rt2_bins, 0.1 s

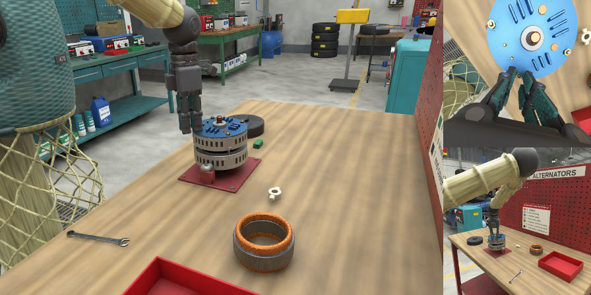R 648 -235 151, 0 -1 -100, 42 -91 1, 17. Camera 802 -954 424, -10 90 -42, 100 9 -4

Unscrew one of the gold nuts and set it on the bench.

0 128 130 128 128 128 88 215
